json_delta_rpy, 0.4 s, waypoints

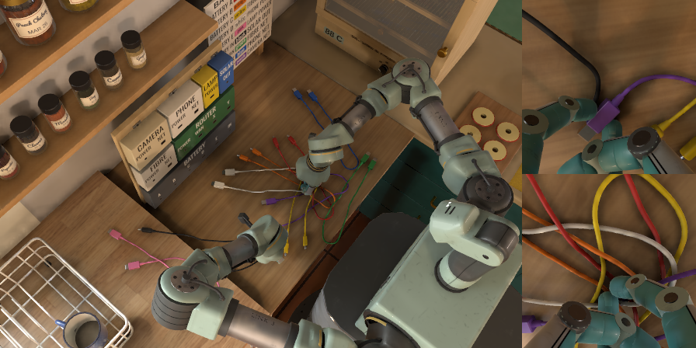R 432 -152 18, 14 2 -99, -97 -18 -14, 15, tips 0 28 102, 8 5 146, -7 4 146. L 386 68 17, 8 -17 -98, 38 -90 19, 23, tips 0 -28 102, 16 -11 146, -10 -2 145. Base. Camera 148 435 1333, 27 -36 -89, -77 -64 2

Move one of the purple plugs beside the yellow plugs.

{"right": {"position": {"x": 0.7, "y": -0.4, "z": -2.2}, "rotation": {"roll": 0.1, "pitch": 0.0, "yaw": 0.0}, "grip": 0.11, "thumb": {"thumb_x": 0.0, "thumb_y": 0.0, "thumb_z": -1.9}, "index": {"index_x": 0.3, "index_y": 0.1, "index_z": 0.4}, "middle": {"middle_x": -0.7, "middle_y": 0.9, "middle_z": 0.9}}, "left": {"position": {"x": -1.0, "y": -2.8, "z": -5.3}, "rotation": {"roll": -0.5, "pitch": 0.5, "yaw": -0.3}, "grip": 0.26, "thumb": {"thumb_x": 0.0, "thumb_y": 0.0, "thumb_z": -0.1}, "index": {"index_x": 5.3, "index_y": -2.5, "index_z": 0.2}, "middle": {"middle_x": -12.3, "middle_y": -8.0, "middle_z": -0.3}}, "base": {"forward": 0.0, "left": -0.1, "turn_left": 0.0}}
